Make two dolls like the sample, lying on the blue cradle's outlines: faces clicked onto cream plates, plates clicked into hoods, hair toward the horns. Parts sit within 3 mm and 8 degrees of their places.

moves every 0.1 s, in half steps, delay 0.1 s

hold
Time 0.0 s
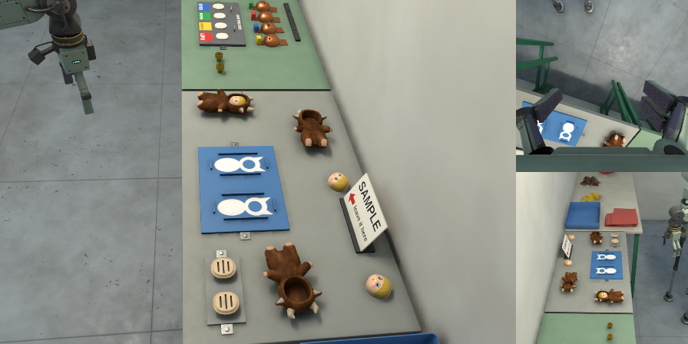C546 R408676475500600500451500587120e326634443

Re501510506
Re501526513
hold
hold
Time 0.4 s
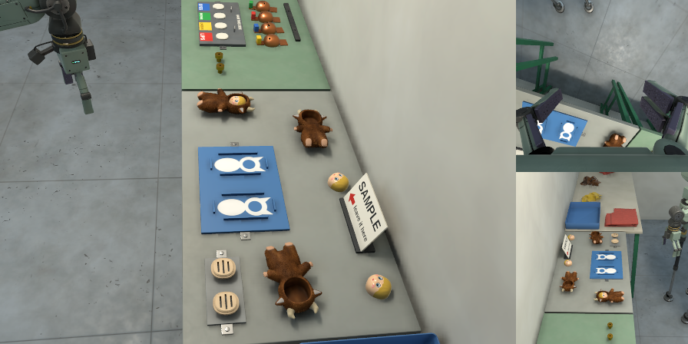C546 R408676475500600500451500587120e326636444

hold
hold
hold
B504503498
B512508493
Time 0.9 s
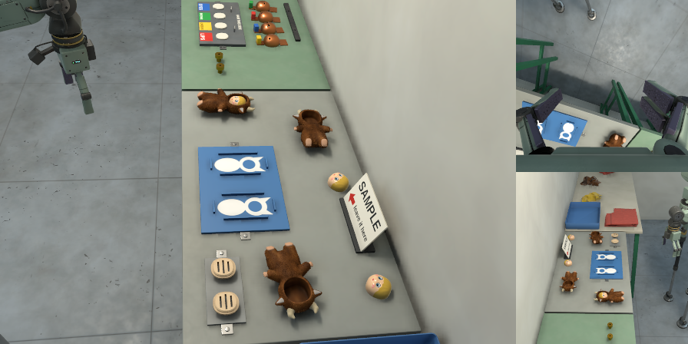C546 R408676475500600500451500587120e326637444

B523514486
B533520480
B542526475
B547530472
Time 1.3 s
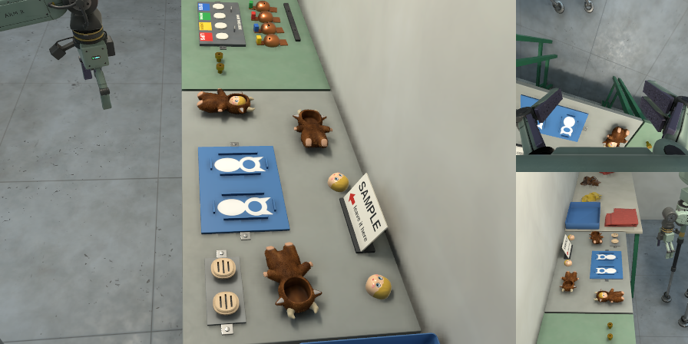C546 R420676481500600500455500589120e334637453

B552532469
B556534467
B558535466
B556534467
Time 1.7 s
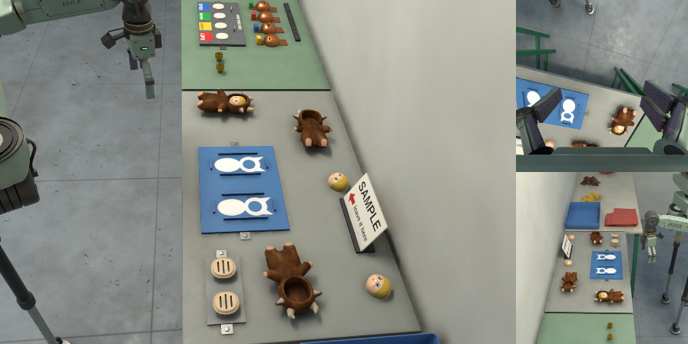C546 R446676495500600500464500593120e357637473

B553532468
B547529471
B540525475
B531519481
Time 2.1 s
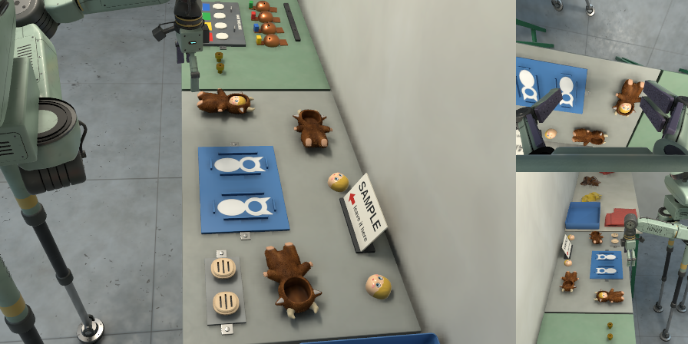C546 R472676505500600500472500596120e382637492

B521513488
B511507494
hold
hold
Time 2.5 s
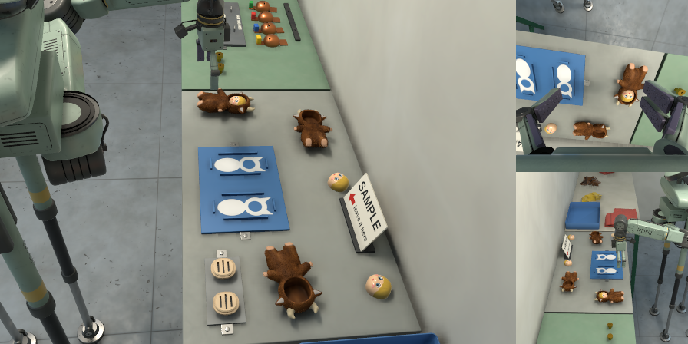C546 R481677508500600500475500597120e394637500

hold
hold
hold
hold
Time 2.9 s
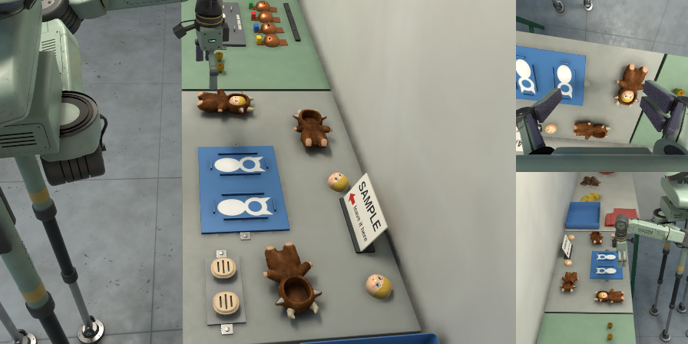C546 R480676508500600500475500597120e393637500

R521510499500490500500
R546520496500476500474
R582528492500460500500
R607528488500446500500e596478510
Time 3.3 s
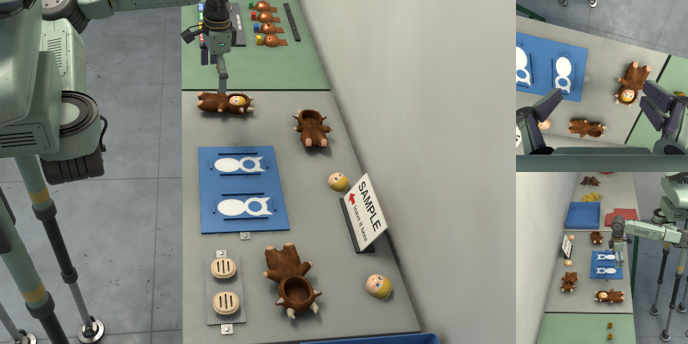C546 R487679507500600500464500593117e397637501

R624528487500438500500
R626528488502436498500e621512511
R628530488502436498500e623526508
R628532486500436498500e622518495
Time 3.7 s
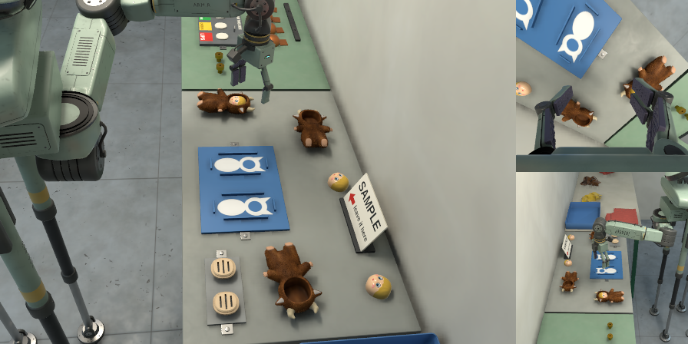C546 R513685505499600500427500568094e420635503

R624532487500438498500e617510483
R624536487502436498500e619514474
R624542487502436498500e618522467
R615548489502442498500e609528461
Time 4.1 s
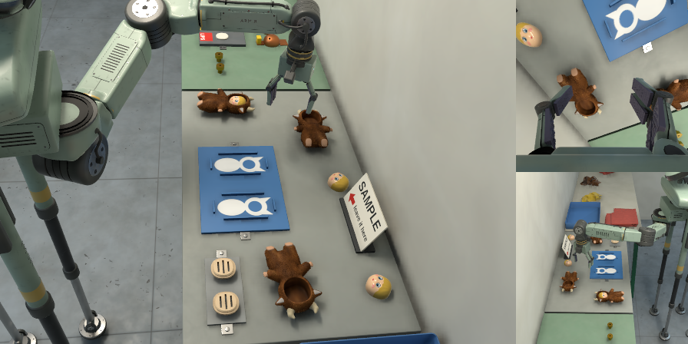C546 R539693502499600500404499528094e447639500

R596552491501452496500
R574556492501464496500
R542550497502478498500
R516536500
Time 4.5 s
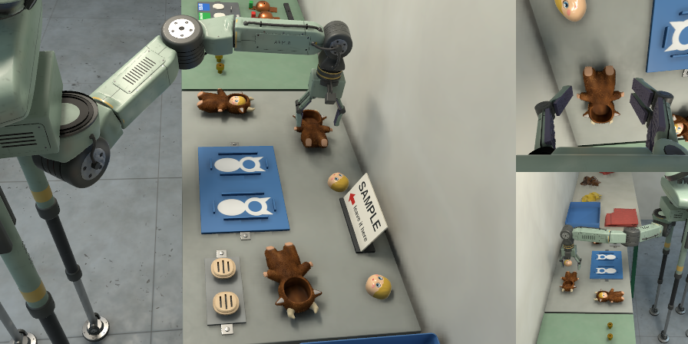C546 R558704500499600499400499497094e467646492

R504518501
R500508502500500498500
hold
hold
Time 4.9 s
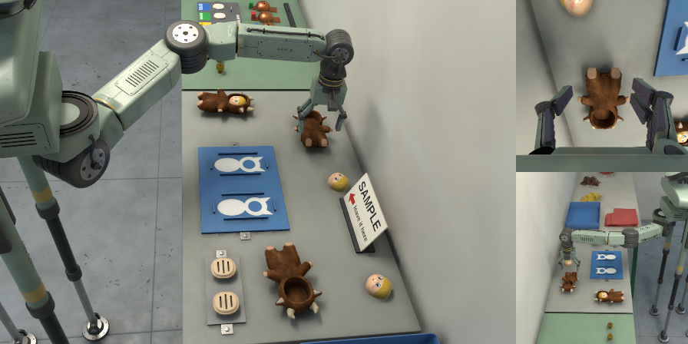C546 R558707500500600500400500495094e469649492

R497516503
R494534507
R494550507e494518509
R497556503498498500493e496520507
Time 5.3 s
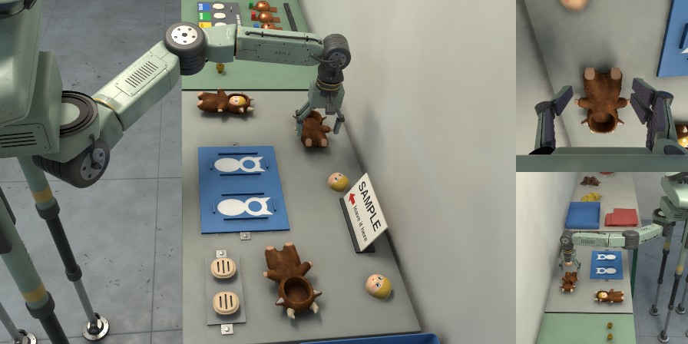C546 R558712501500600500400500495094e468650493

R500546500
R500532500500500500468
R500516500
R500508500
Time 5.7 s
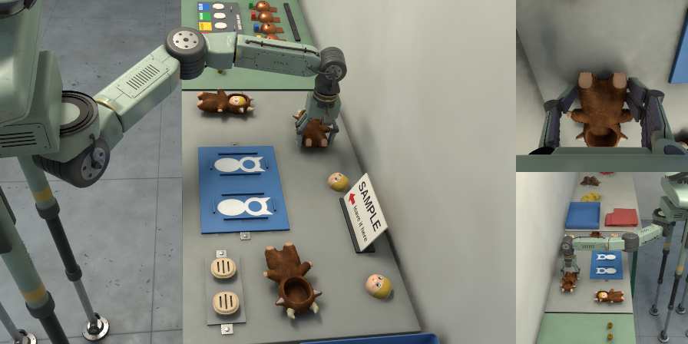C546 R558721501500600500400500494077e468654494

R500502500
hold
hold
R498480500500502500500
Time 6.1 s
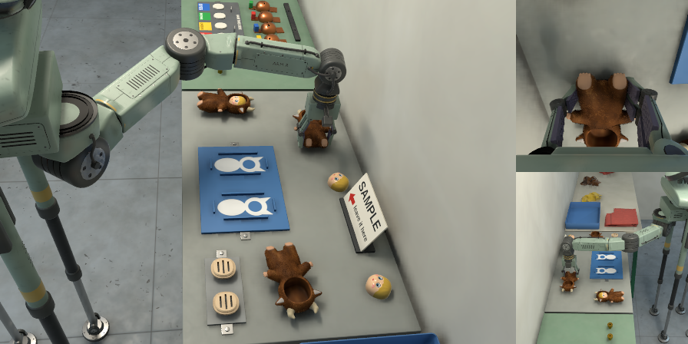C546 R558721501500600500400500494070e468655494

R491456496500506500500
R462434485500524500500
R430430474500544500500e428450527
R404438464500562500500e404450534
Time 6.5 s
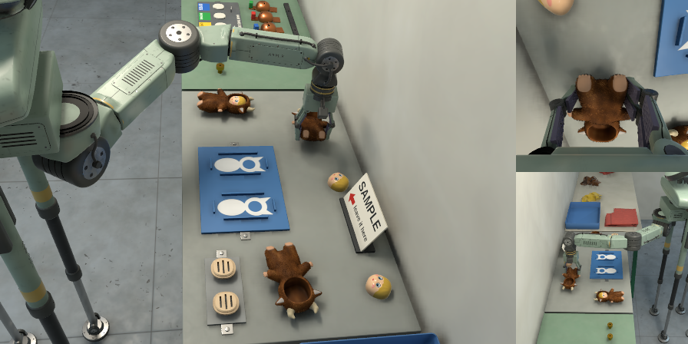C546 R552711499500600500400500506072e464651496

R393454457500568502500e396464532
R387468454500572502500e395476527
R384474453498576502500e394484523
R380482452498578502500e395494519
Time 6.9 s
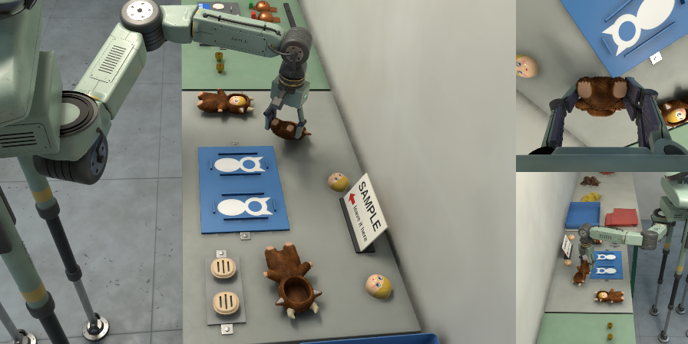C546 R530702490501600501416500554071e443642502

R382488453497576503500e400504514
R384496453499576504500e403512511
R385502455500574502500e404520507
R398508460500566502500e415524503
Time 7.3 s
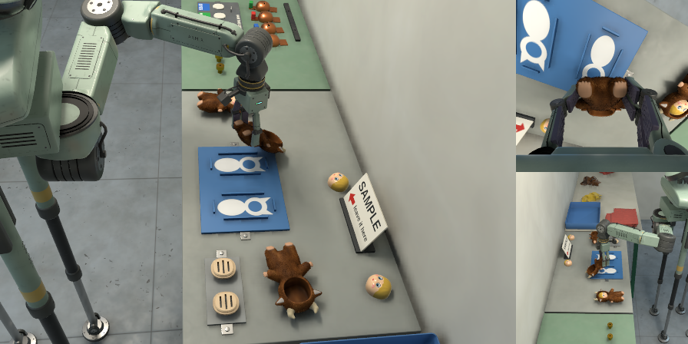C546 R505700480501600501457500590070e421642506

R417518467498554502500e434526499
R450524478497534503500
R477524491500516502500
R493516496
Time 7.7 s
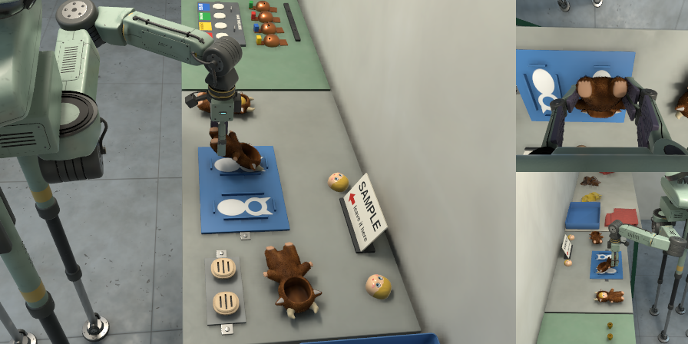C546 R490704475500600500488500599070e406647506

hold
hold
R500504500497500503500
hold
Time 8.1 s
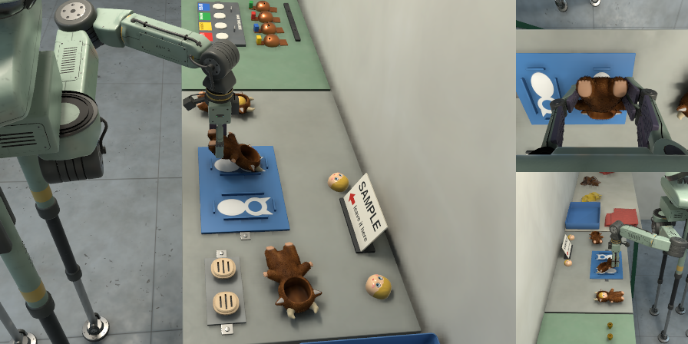C546 R490705475501600501489499599070e405648506

R500506498
R500516498
R500528498
R502536498
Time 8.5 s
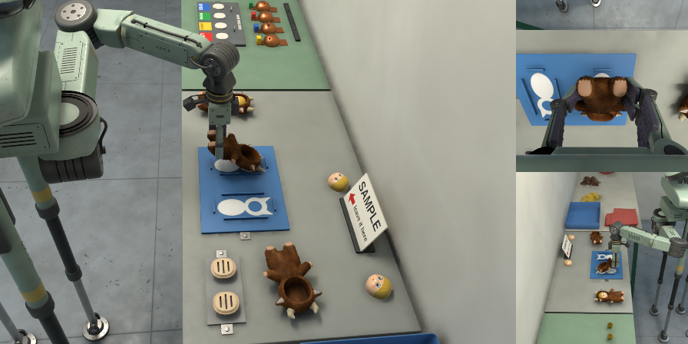C546 R490706475501600500489500599070e405649506

R502538498
R502538498
R502536498
R502534500
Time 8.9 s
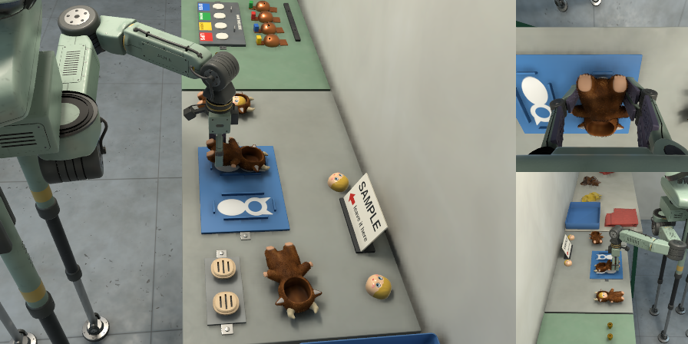C546 R490713474501600500489500599071e405652507

R500528500e506506501
R500518500
hold
hold
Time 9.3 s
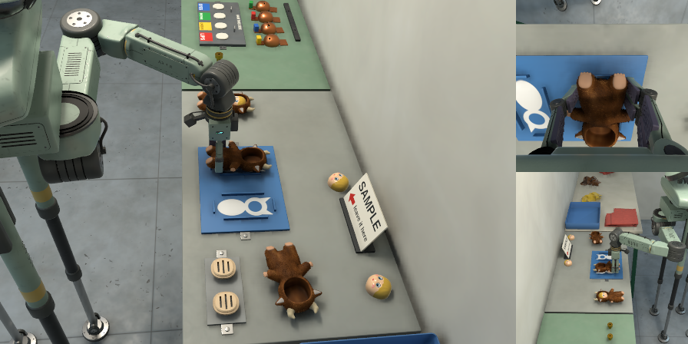C546 R490718474501600500489500599070e405654508

R500500500
R500498500500498502500
R500498500498496500500
R502498502497494495500
R500502502
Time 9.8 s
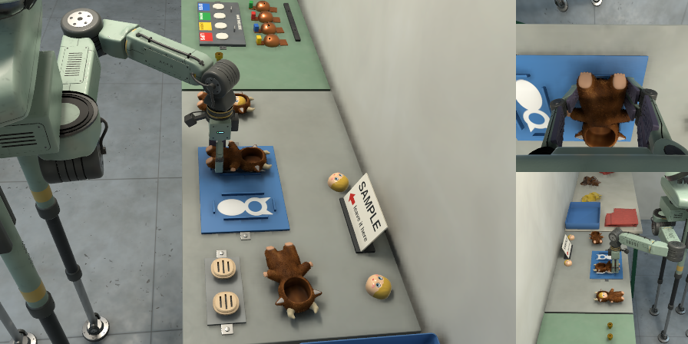C546 R490718474500600499488501599070e406654508

R500506500498498498516
R500506500500498500500
hold
hold
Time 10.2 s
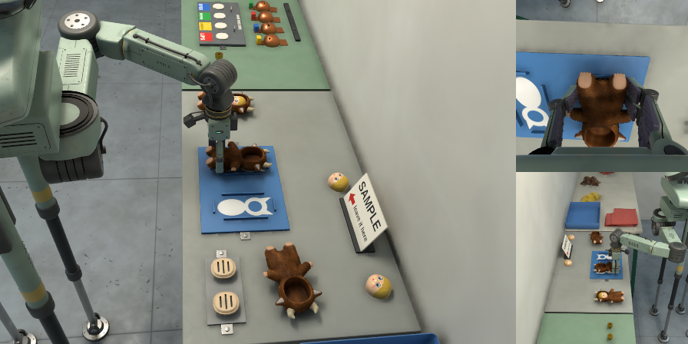C546 R490718474502600498485502599076e404656508

hold
hold
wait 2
R500480500
R500458498500502500500
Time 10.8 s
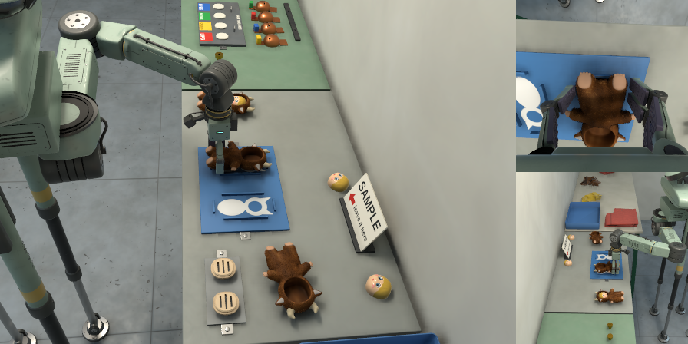C546 R490719475502600498485502599086e404656508

R507448489500506500500
R514450474500514500508e525470498
R531456445500530500500
R543464418502544500500
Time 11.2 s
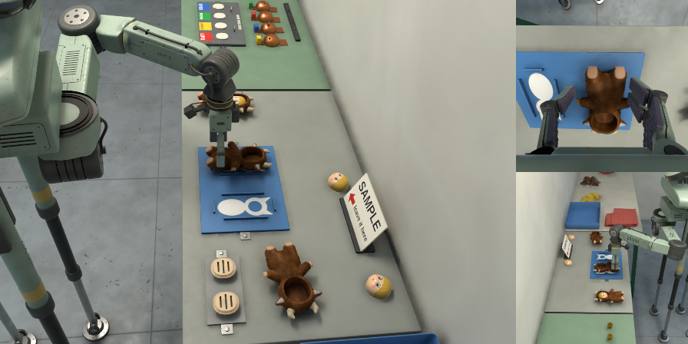C546 R491709472502600498490502599087e406651507

R553474401502554500500e613482499
R554482397502556500500e619486492
R557486394500558500500e625490483
R557490392500556500500e625492475
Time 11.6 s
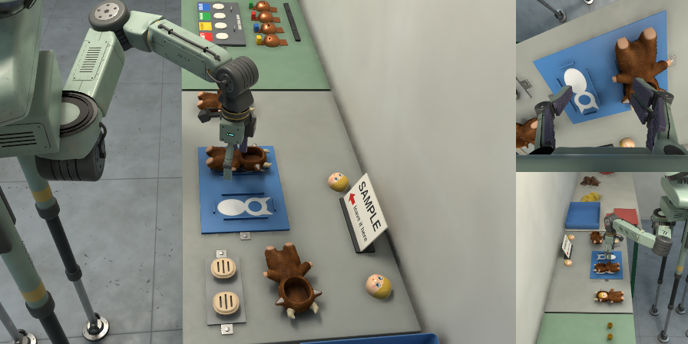C546 R501703453501600499526500597094e428647507

R556494396500556500500e623494464
R554496397500556500500e619498455
R554498397500556500500e614502448
R556502398500554500500e610504441
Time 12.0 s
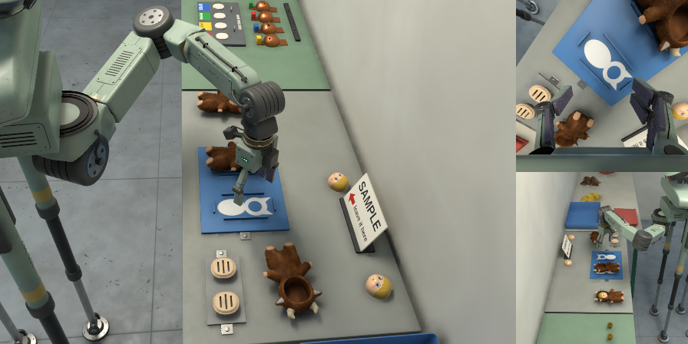C546 R513701430500600500563500577094e455645499

R556506398500554500500e603508435
R554510399498554500500e596512430
R544516416498546500500
R535520434498536498500
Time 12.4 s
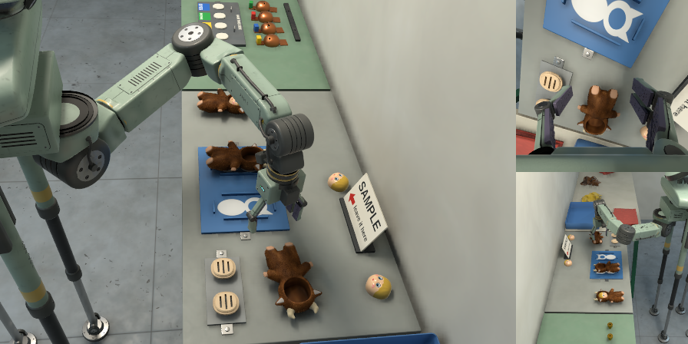C546 R525702408499600500589501546094e478647485

R523524460500522498500
R510524484
R503516497
R500506502498500498500
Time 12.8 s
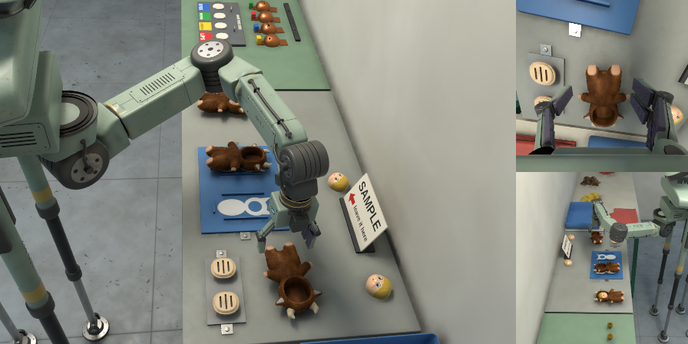C546 R530707399499600501596501529094e486650477

hold
hold
R503516503
R505534503e502514502
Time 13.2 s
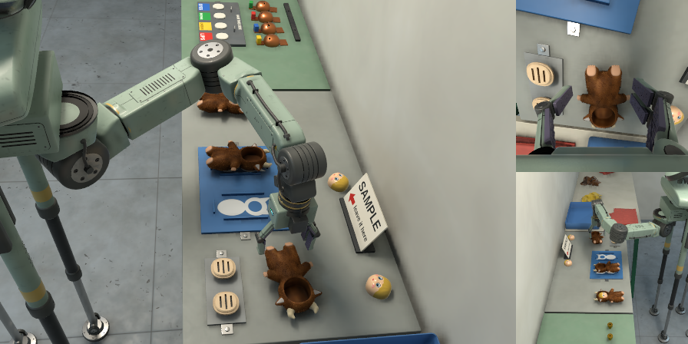C546 R530707399500600500596500529094e486651478

R503550503e502516502
R500554500500498500493
R500546500
R500530500500500500467
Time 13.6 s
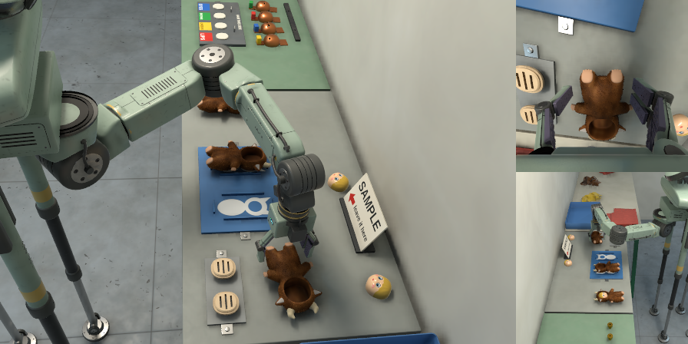C546 R531717399500600500596500529094e487654478

R500516500
R500508500
hold
hold
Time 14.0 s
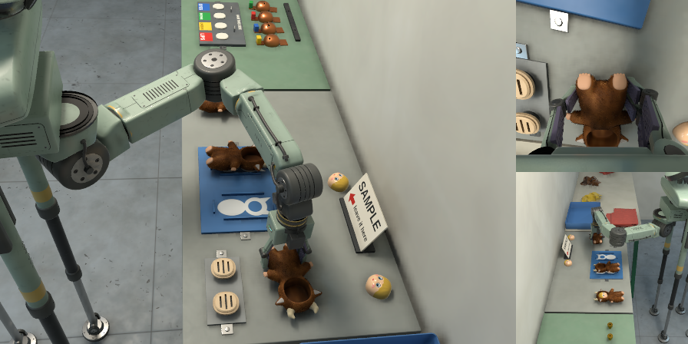C546 R531721399500600500596500529071e487657478

R500478502500498500500
R494456509500492500500
R473436529500470500500e468460525
R452428551500446500500e443450544
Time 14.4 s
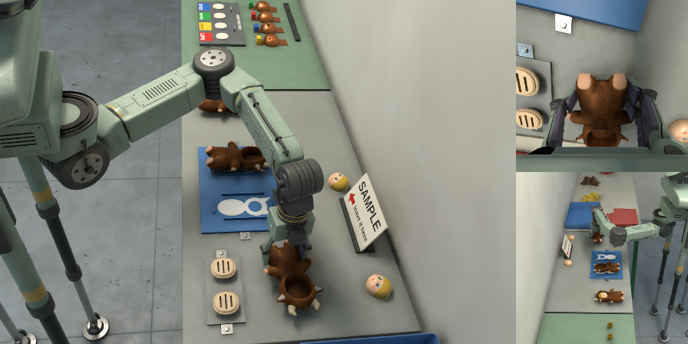C546 R530717400500600500595500532070e486655479

R435436569500430500500e419450559
R427454576500422502500e408462563
R425468579499416504500e398466561
R425480577499418504500e393472554
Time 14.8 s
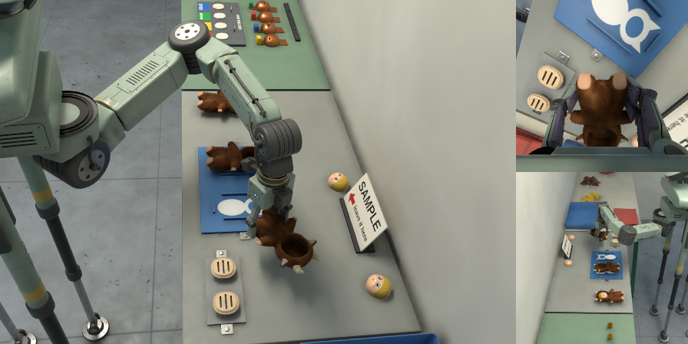C546 R518704413501600500570500571070e470645490

R425488577500418502500e385474548
R425494575500420502500e380478540
R435504567500428502500e393486529
R446514555499442504500e411494521
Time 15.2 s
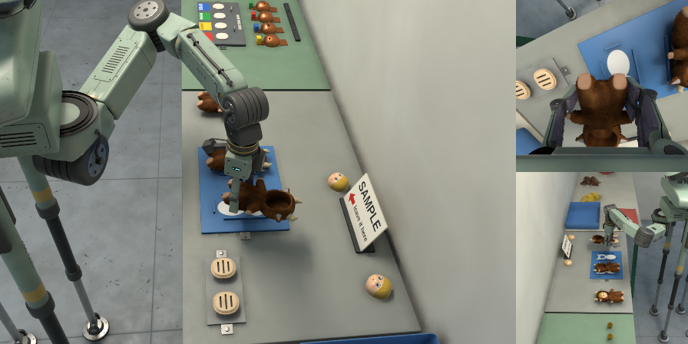C546 R502701429500600499518501598070e446640500

R467520536500464502500
R484522517502482500500
R495516505502494500500
hold
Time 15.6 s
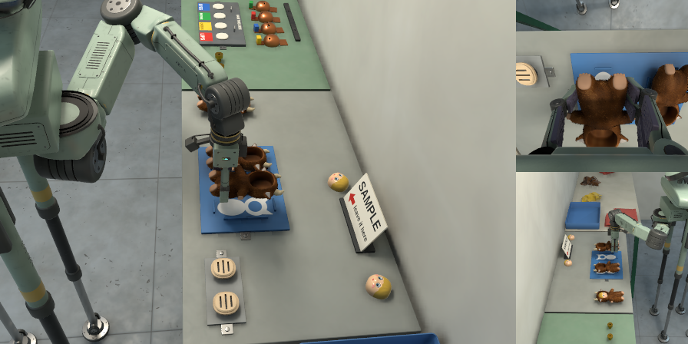C546 R495704437500600499489501599070e433640504

hold
hold
R500520500
R500540502
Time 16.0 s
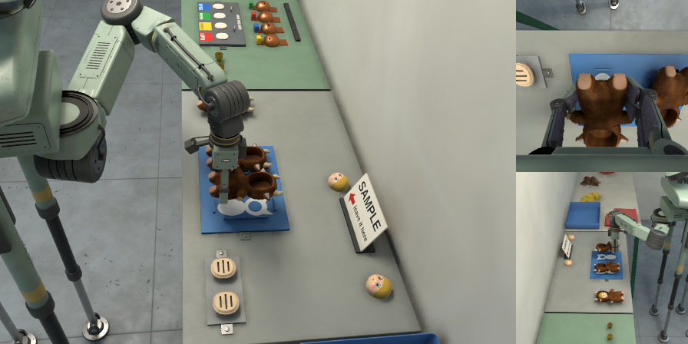C546 R494705437499600499488501599070e433640504

R500554502
R500554502
R500542500
R500528500500500498516e502506500
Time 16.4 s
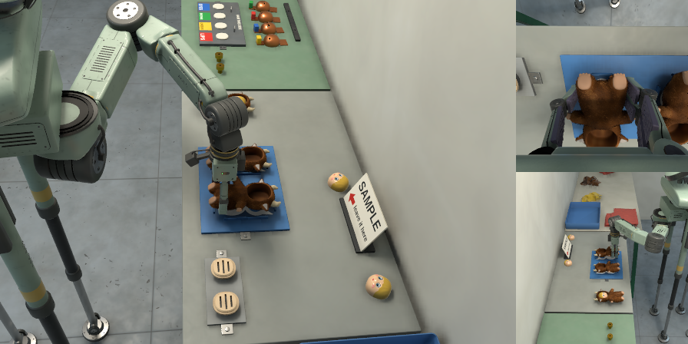C546 R494717438499600499488501599070e435644505

R500512500
R498502500500500500500
R500498500
hold
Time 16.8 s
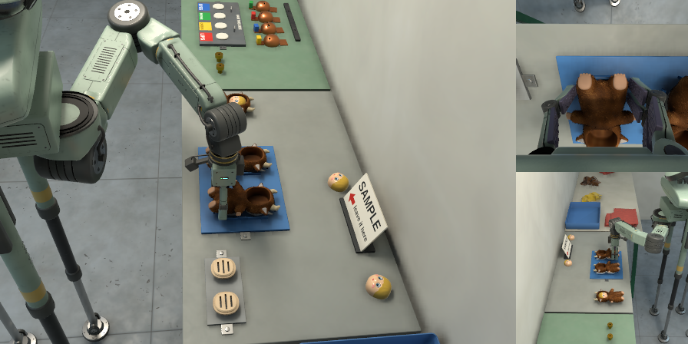C546 R494719437499600499488501599087e435645505

hold
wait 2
R500478500
R502456498
R514448493500502500500
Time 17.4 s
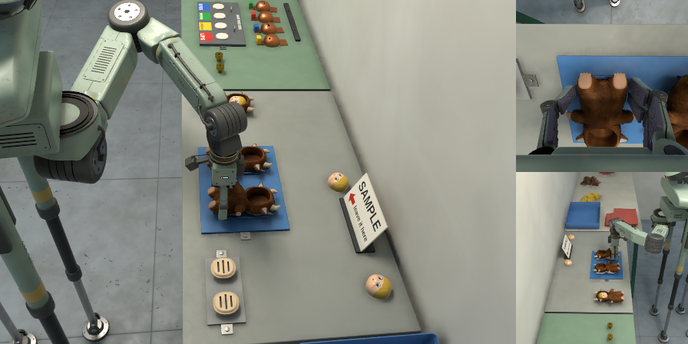C546 R494717437499600499488501599086e435645505

R530452484500506500481
R561460465500512500500e571478475
R587468450500516500500e603480462
R604478442500518500500e615488452
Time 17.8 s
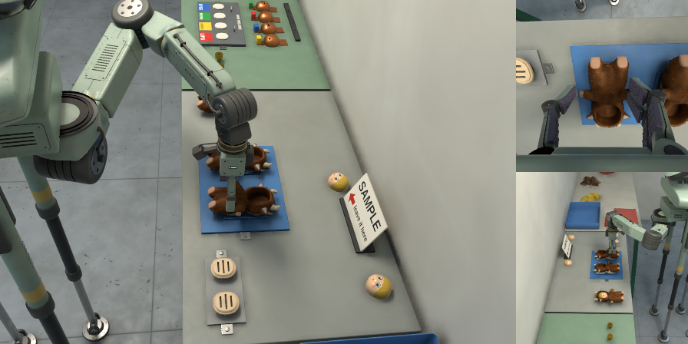C546 R501707434500600499493501600081e442641502

R608486438500518500500e615498446
R606490438500518498500e608504440
R608492438500520498500e601508437
R608496438500520498500e594510431
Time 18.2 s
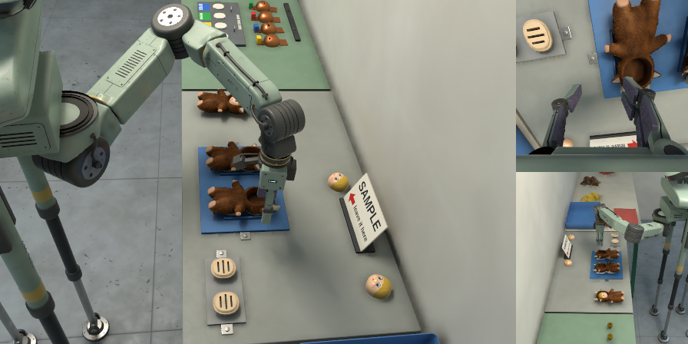C546 R523703421499600499506501600067e466639491

R610498439500518498500e589514426
R611502437500518498500e584518419
R611504437498518498500e579520413
R610506439499520496500e572522410
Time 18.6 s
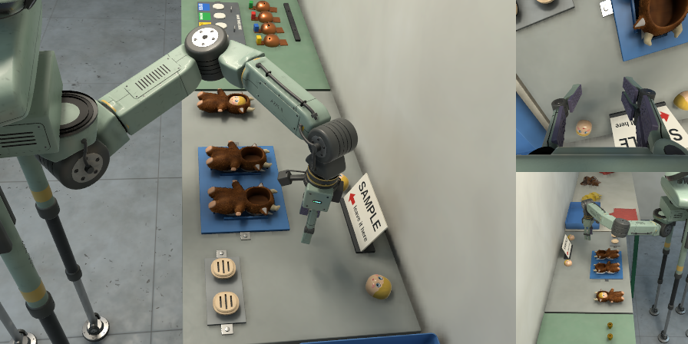C546 R546702408498600500520501598067e486642474

R610508441501520496500e565524402
R606514442501518496500e561526393
R603518443501518496500e555530385
R594522449501516496500e544532389
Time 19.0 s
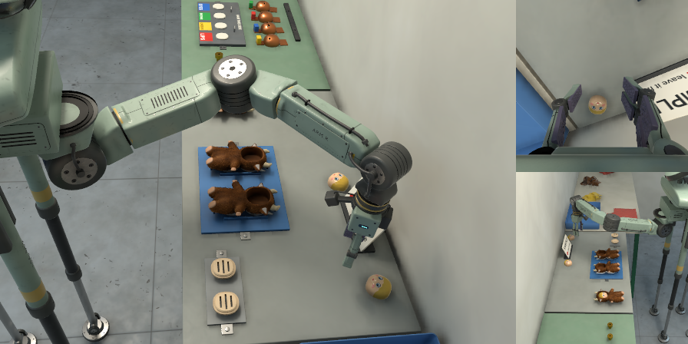C546 R569704395499600500533501594067e500647453

R572526461500512498500e528530406
R546530478500508498500
R520530492
R508520502
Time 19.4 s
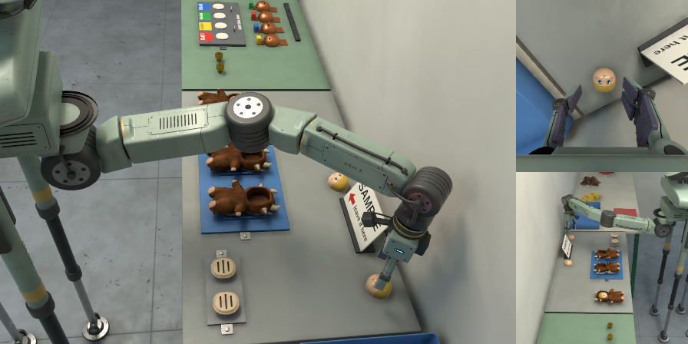C546 R584709386498600500542501591067e507654432

hold
hold
hold
R502514502
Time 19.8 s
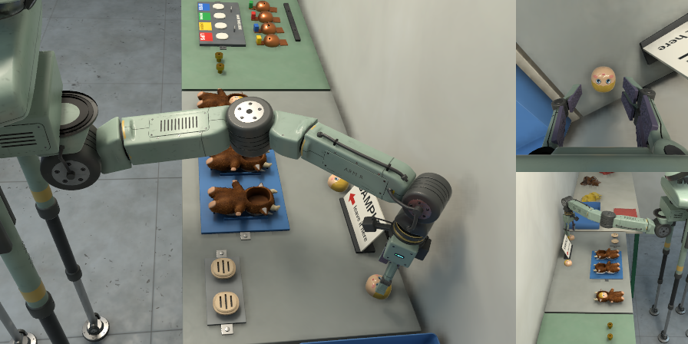C546 R585711386499600500542500591067e508655432

R501528504
R501542504500500498500
R500546502
R500538500
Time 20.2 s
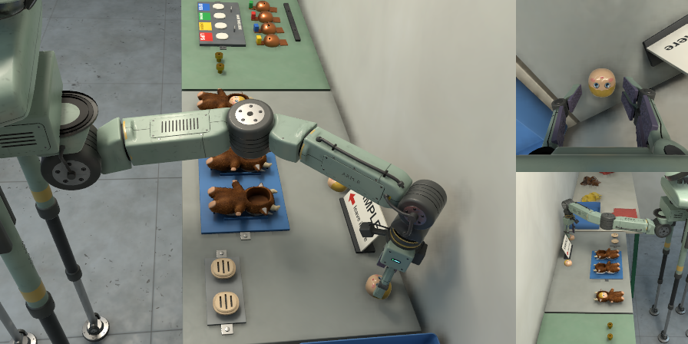C546 R585718387500600500542500591067e508657433

R500526500500498500474
R500516500
hold
hold
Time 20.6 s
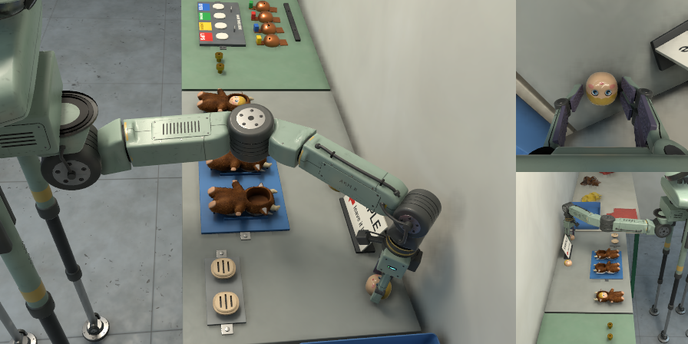C546 R585723387500600500542500591059e508661434

R500500500
hold
hold
hold
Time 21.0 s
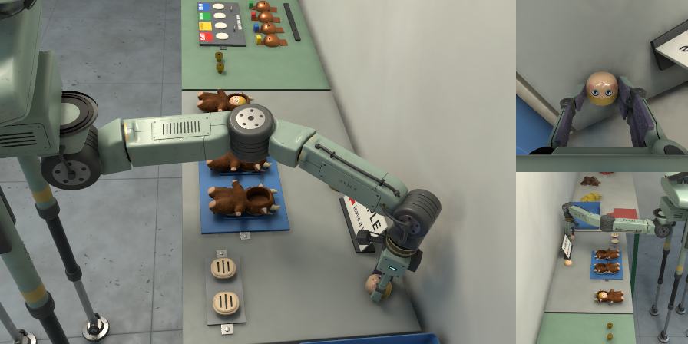C546 R585723387500600500542500591051e508661434

hold
R498478500e498482500
R490456498e494468507
R464432494500494500500e487456530
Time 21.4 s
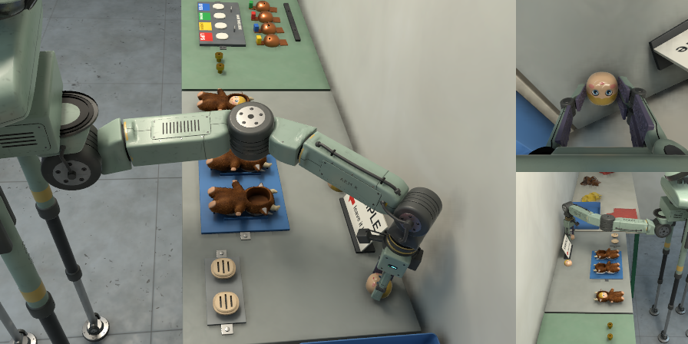C546 R585720387501600500542500591051e508660434

R433424489500488500500e480448553
R409432485500482502500e473450564
R394446480500478502500e472456561
R384460478500478502500e468458558
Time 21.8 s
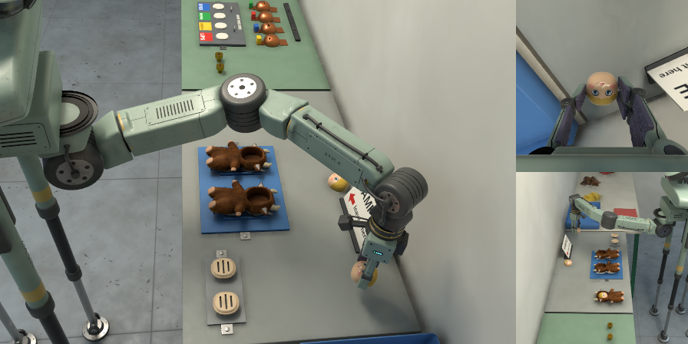C546 R570706384501600500532499595050e504649444

R380470479499478504500e468462552
R376476478499476504500e469464544
R378484476499476504500e477486538
R376488476500476502500e484502533
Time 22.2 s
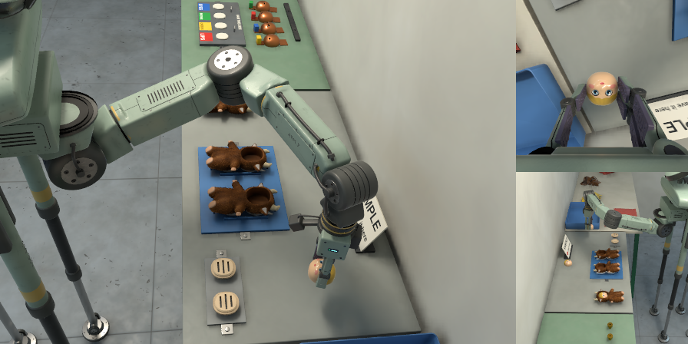C546 R545699379501600500516500599050e497641455

R380492479500476502500e486498526
R380498479500476502500e486486517
R382506477499476504500e497510512
R396512480499480504500e503518505
